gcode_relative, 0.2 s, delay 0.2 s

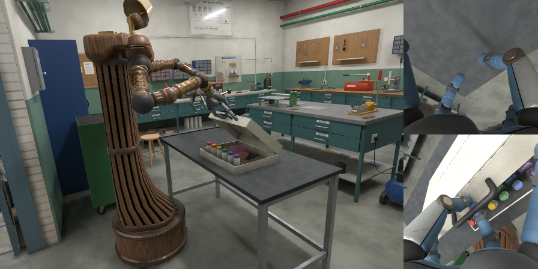R 578 -354 309, 53 19 -83, -80 -21 -56, 0, tips 0 -8 178, 131 0 169, 0 9 179, -131 0 169. L 495 229 280, 0 -1 -100, -94 -34 0, 44, tips 0 32 179, 144 0 160, 0 -32 179, -146 0 158. Base. Camera 202 -1811 590, 14 96 -26, 99 -16 -5

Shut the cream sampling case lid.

T1 G91 G1 X-3.2 Y-1.4 Z-3.8 A0.0 B-0.5 C0.0 S0.0
T2 G91 G1 X0.0 Y0.0 Z0.0 A0.0 B0.0 C0.0 S44.0
